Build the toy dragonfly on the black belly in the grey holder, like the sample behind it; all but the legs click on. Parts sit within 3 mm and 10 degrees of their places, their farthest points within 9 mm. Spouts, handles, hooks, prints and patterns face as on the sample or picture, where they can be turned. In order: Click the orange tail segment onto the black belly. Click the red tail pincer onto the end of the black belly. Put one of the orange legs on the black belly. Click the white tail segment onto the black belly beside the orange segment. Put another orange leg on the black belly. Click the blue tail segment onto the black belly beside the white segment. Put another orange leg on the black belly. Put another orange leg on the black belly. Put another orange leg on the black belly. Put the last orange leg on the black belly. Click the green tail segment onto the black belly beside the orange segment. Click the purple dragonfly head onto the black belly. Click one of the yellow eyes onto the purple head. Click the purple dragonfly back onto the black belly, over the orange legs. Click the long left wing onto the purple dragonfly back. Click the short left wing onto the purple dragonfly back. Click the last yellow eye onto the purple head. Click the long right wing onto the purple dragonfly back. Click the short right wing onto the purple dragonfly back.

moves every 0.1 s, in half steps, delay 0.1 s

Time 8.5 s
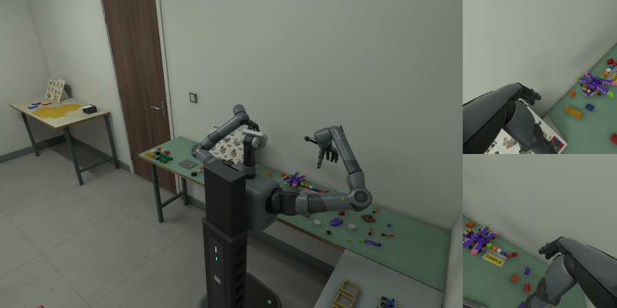C528 R626693587501600500572499569096t517487622i529606624m506607625r482607621e635690497 L532694677500600501427501431096t517513622i529394623m506393625r482393621e448707646

hold
R500496500 L500496500
R500490500e500490500 L500490500e500490500
R500480500e500478500 L500478500e500478500
R500468500e500466498 L500468498e500468500
R500458498e500460500 L500460498e500460500
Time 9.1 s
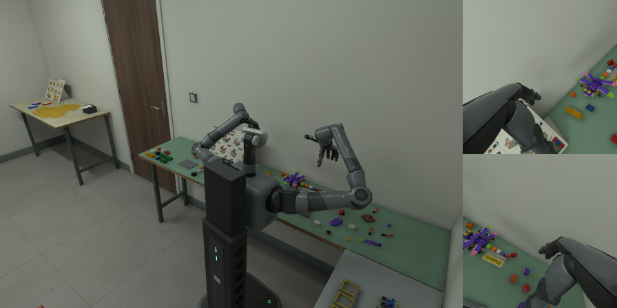C528 R626690587500600500572499569096t517487622i529606624m506607625r482607621e635687497 L532690677500600501427501431096t517513622i529394623m506393625r482393621e448705647

R500450498e500456502 L500452500e500452500
R500446500e500452504 L500444500e502448502
R498452500e500454502 L500450500e500454500
R498456500e500454500 L500456500e500456500
R500456500e500456500 L500458500e500458500
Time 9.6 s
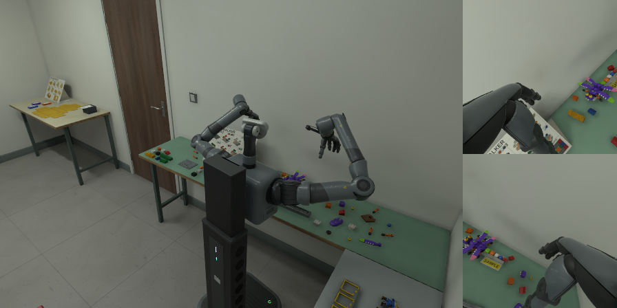C528 R626677587500600500572499569096t517487622i529606624m506607625r482607621e635675498 L532677677500600501427501431096t517513622i529394623m506393625r482393621e449692647

R500456500e500456500 L500456500e500456500
R500456500e500456500 L500456500e500456500
R500456500e500456500 L500456500e500456500
R500456500e500456500 L498456500e500456500
R500456500e500456500 L498456500e500456500
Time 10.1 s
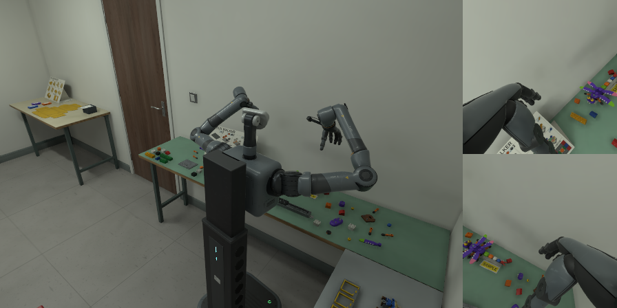C528 R626665587500600500572499569096t517487622i529606624m506607625r482607621e635663498 L532665677500600501427501431096t517513622i529394623m506393625r482393621e449680647

R500456500e500456500 L500456500e500456500
R500458498e500458498 L500458498e500456500
R500458498e500458498 L500458498e500458500
R500458500e500458500 L500456500e500458500
R500456500e500458500 L500456500e500458500
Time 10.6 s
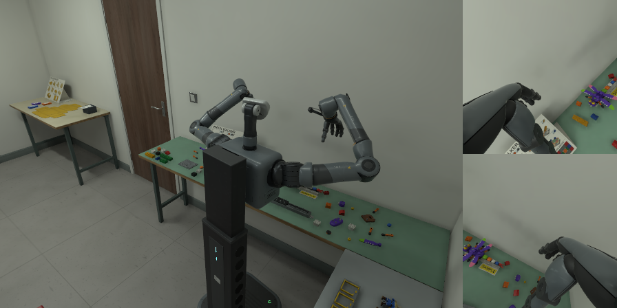C528 R626653587500600500572499569096t517487622i529606624m506607625r482607621e635652497 L532654676500600501427501431096t517513622i529394623m506393625r482393621e449668647

R500460500e500460500 L500460500e500460500
R500460500e500460500 L500462500e500462500
R500460500e500460500 L500462500e500460500
R500464500e500462498 L500464500e500464500
R500474500e500466496 L500472500e498470498
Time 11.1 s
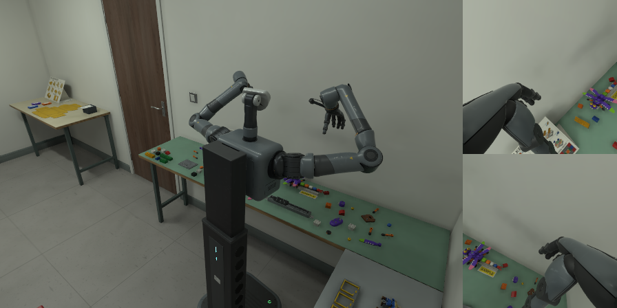C528 R626642587500600500572499569096t517487622i529606624m506607625r482607621e635641498 L532643677500600501427501431096t517513622i529394623m506393625r482393621e449658647

R500484500e500478496 L500484500e498482498
hold
L500498500
R500498500
hold
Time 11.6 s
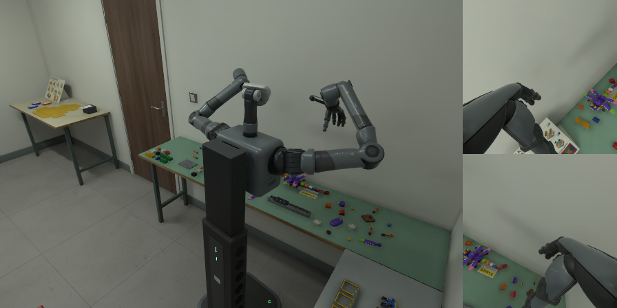C528 R626640587501600500572499569096t517487622i529606623m506607625r482607621e635636497 L532640677500600501427501431096t517513622i529394623m506393625r482393621e448653646

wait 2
Lm500509501r500504501
Lm500534493r502523500
Li500501500m500556472r505557482
Lm500552457r505561457
Lm500530461r503542450
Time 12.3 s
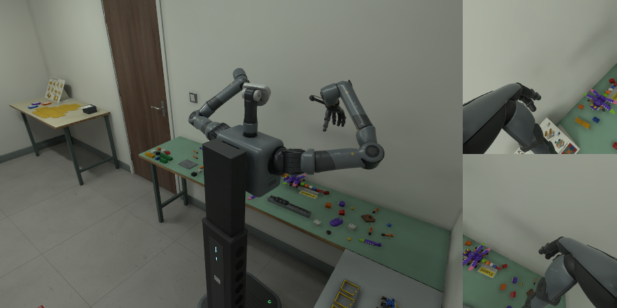C528 R626640587501600500572499569096t517487622i529606624m506607625r482607621e635636497 L532640677500600501427501431080t517513622i529395624m506438610r486433615e448653646

hold
Lm500503491
Lm500501494r500501494
Lm500500496r500499495
Rm500491501r500497501
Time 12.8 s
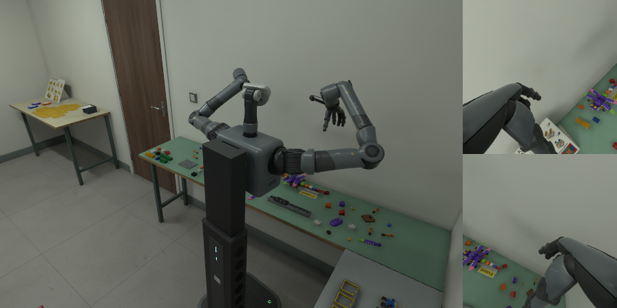C528 R626640587501600500572499569096t517487622i529606624m506607625r482607621e635636497 L532640677500600501427501431070t517513622i529395624m506457576r487461569e448653646

Rm500466493r502477499 Lr500499498
Rm500444472r505443481
Ri500499500m500448457r505439456
Rm500470461r503458450
hold
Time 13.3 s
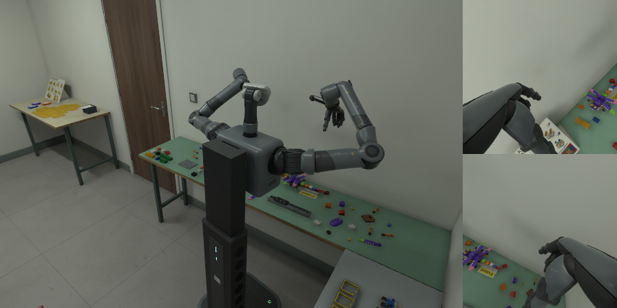C528 R626640587500600500572499569076t517487622i529606624m506554601r486554605e635636497 L532640677500600501427501431071t517513622i529395624m506456575r487459567e448653646

Rm500497491
Rm500499494r500500494
Rm500500496r500501496 B500500498
B500500491
B500500477
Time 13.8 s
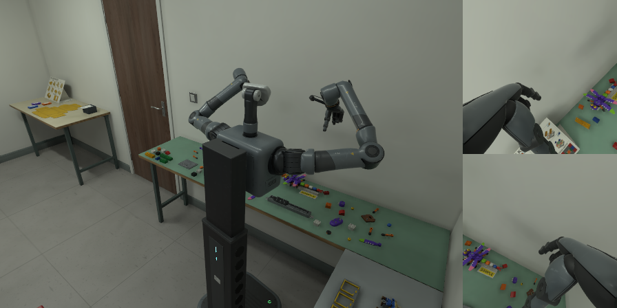C528 R626640587501600500572499569071t517487622i529605624m506543576r487540568e635636497 L532640677500600501427501431071t517513622i529395624m506456575r487459567e448653647

R502500498 L502500498 B500500461
L506500496 B500500447
R504500494 B500500438
R504500494 L504498496 B500500431
R500500496 B500500426
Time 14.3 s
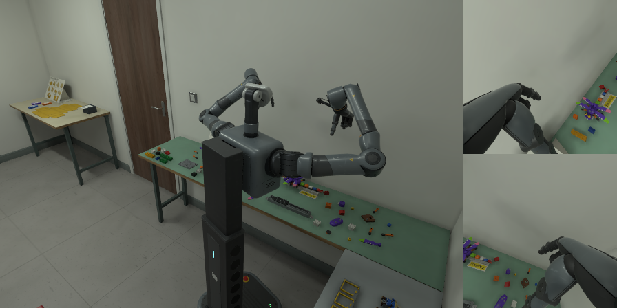C528 R633640569501600500582499558071t517487622i529605624m506544575r487540567e628636479 L554640672500600501418501443071t517513622i529395624m506456575r487459567e466653654

B500500424
B500500426
L500498498 B500500430
B500500437
B500500447
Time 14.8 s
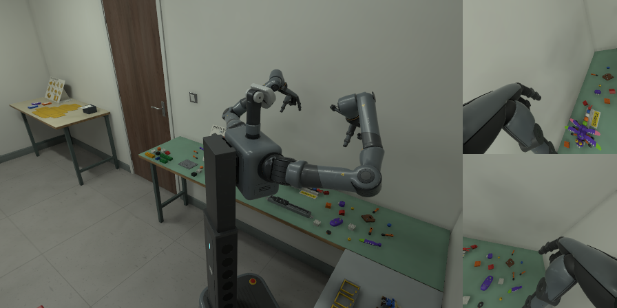C528 R639640534501600500594499534071t517487622i529605624m506544575r487540567e610636448 L590640654500600501406501467071t517513622i529395624m506456575r487459567e501653661

L498500502 B500500460
R498498504 L496500504 B500500474
B500500488
R498500506 L496502506 B507500498
B521500501
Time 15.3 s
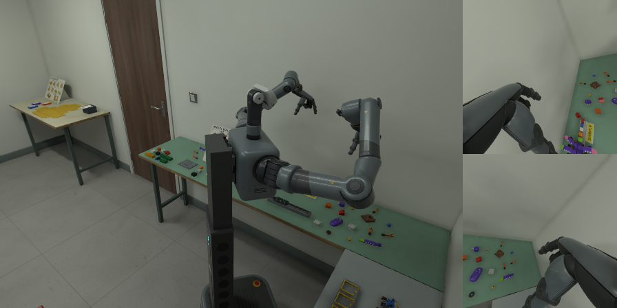C528 R638640516501600500598499520071t517487622i529605624m506544575r487540567e598636436 L606640642501600501402501480071t517513622i529395624m506456575r487459567e519653661

B536500501
B543500501
R522508502 B540500500
B529500500
B513500501
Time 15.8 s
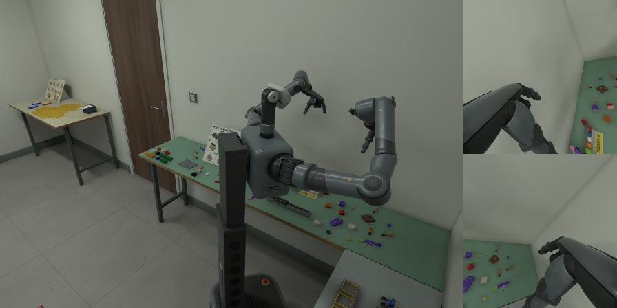C528 R657640521500600500598500521071t517487622i529605624m506544575r487540567e615636440 L624641647500600501402500479071t517513622i529395624m506456575r487459566e535654665

B501500507
B498500518
B499500532
R496498504 L494498502 B499500545
B500500555
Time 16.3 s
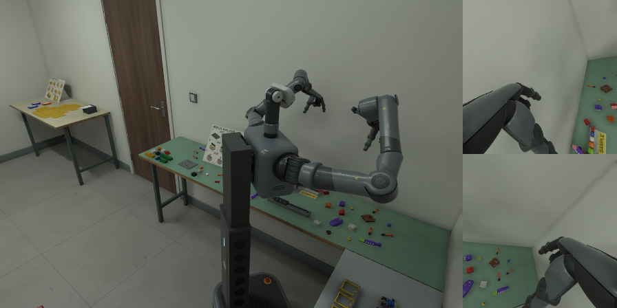C528 R656638526501600500597498525071t517487622i529605624m506544575r487540567e622636444 L618639650501600501403501475071t517513622i529395624m506456575r487459566e532654666

L522510512 B501500563
B501500569
R488494498 L488496498 B500500575
B500500579
B500500580
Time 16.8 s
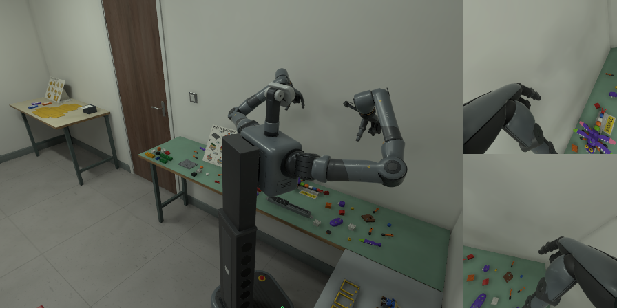C528 R658640559500600500588500547071t517487622i529605624m506544575r487540567e641636469 L591640670500600501412500453071t517513622i529395624m506456575r487459566e501654663

R504502502 B500500579
B500500574
B500500569
B500500561
B500500553
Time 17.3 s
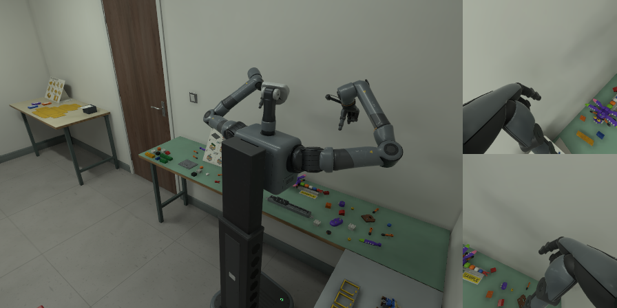C528 R644640596500600500570500572071t517487622i529605624m506544575r487540567e656636509 L546640682500600501430501429071t517513622i529395624m506456575r487459566e461654647

R498498496 B500500542
L504500498 B500500531
R506502498 L508500500 B500500517
hold
R504500496 L504498498
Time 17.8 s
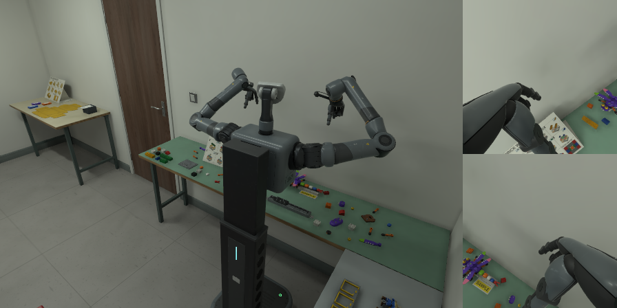C528 R635640609501600500561499580071t517487622i529605624m506544575r487540567e658636522 L528640683500600501439501421071t517513622i529395624m506456575r487459566e451654640

hold
hold
hold
hold
R522500486500504500500t500504501i499491501e498486466 L474500512500490500500t500496501i499509501e484494486
